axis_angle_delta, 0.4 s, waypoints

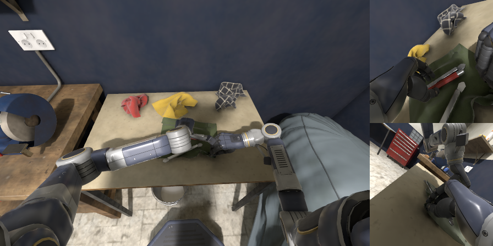R 411 -146 823, 0 53 -85, 2 85 53, 0, tips 16 47 123, 22 58 126, 4 44 124, -13 47 122, -28 49 109. L 506 -46 847, 20 -4 -98, -96 20 -20, 25, tips 15 -26 125, 21 -67 125, 4 -67 125, -13 -67 122, -27 -69 109. Base. Head -3 50. Camera 110 -5 1402, 64 -3 -77, -5 -100 0

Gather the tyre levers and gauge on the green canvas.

right position: 0.0 0.0 0.0; thumb: 0.2 1.8 -0.8; index: -0.1 -1.3 -0.5; middle: 0.0 -0.3 -0.2; ring: 0.0 0.0 0.0; little: 0.0 0.1 0.0
left position: -0.2 0.2 0.0; rotation: 0.05 0.18 0.98 1.3; gripper: 2.6; thumb: 0.0 0.1 0.0; index: 0.0 0.0 0.0; middle: 0.0 -0.1 0.0; ring: 0.1 -0.1 0.0; little: 0.0 0.0 0.0
base: 0.0 0.0 0.0
